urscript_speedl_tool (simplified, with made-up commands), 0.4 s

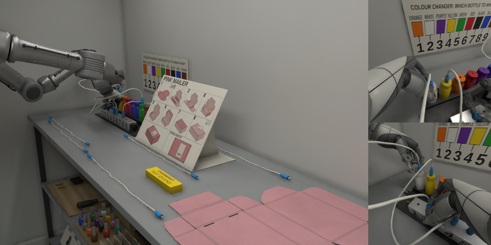R -390 454 1844, -37 86 36, 70 0 72, 0, tips 18 38 122, 19 61 122, 7 49 67, -11 46 60. L -369 399 1972, 28 86 -43, -83 0 -55, 0, tips 18 -40 122, 20 -62 123, 7 -48 68, -11 -46 60. Base. Camera 1361, 0 28 96, 100 1 0

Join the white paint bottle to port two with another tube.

right: speedl(in_tool([0.001, 0.000, -0.001, 0.00, 0.00, 0.00]), a=5)
right: rq_move(255)
right: set_thumb([-0.001, -0.006, 0.005])
right: set_index([-0.001, 0.005, 0.004])
right: set_middle([0.000, 0.000, 0.000])
right: set_ring([0.000, 0.000, 0.000])
left: speedl(in_tool([0.002, 0.000, -0.004, 0.00, 0.00, 0.00]), a=5)
left: rq_move(255)
left: set_thumb([0.000, 0.005, 0.002])
left: set_index([-0.002, -0.005, 0.006])
left: set_middle([0.000, 0.000, 0.000])
left: set_ring([0.000, 0.000, 0.000])
set_base([0.000, 0.000, 0.000])
